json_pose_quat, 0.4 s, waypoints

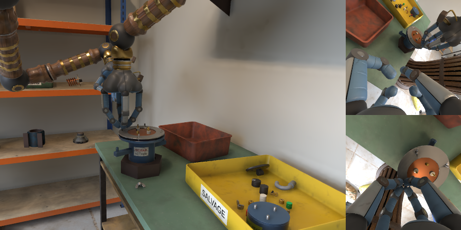R 398 57 166, 0 0 -100, -27 -96 0, 9, tips 0 -14 178, 14 0 177, 0 15 177, -14 0 177. L 499 291 219, -11 -76 -65, -9 -64 76, 14, tips 0 0 178, 34 0 132, 0 -34 132, -34 0 132. Base. Camera 16 -762 401, 57 79 -22, 82 -58 4
{"right": {"position": [0.398, 0.057, 0.166], "rotation": [0.002, 0.990, -0.138, 0.003], "gripper": 0.009, "thumb": [0.000, -0.014, 0.178], "index": [0.014, 0.000, 0.177], "middle": [0.000, 0.015, 0.177], "ring": [-0.014, 0.000, 0.177]}, "left": {"position": [0.499, 0.291, 0.219], "rotation": [0.420, 0.905, -0.066, -0.029], "gripper": 0.014, "thumb": [0.000, 0.000, 0.178], "index": [0.034, 0.000, 0.132], "middle": [0.000, -0.034, 0.132], "ring": [-0.034, 0.000, 0.132]}, "base": [0.000, 0.000, 0.000]}

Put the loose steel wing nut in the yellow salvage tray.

{"right": {"position": [0.399, 0.057, 0.178], "rotation": [0.002, 0.990, -0.140, 0.003], "gripper": 0.000, "thumb": [0.000, -0.012, 0.177], "index": [0.009, 0.002, 0.174], "middle": [0.001, 0.012, 0.176], "ring": [-0.009, -0.002, 0.174]}, "left": {"rotation": [0.421, 0.905, -0.063, -0.029], "gripper": 0.013, "thumb": [0.000, -0.001, 0.178], "ring": [-0.034, 0.000, 0.133]}, "base": [-0.001, 0.000, 0.001]}
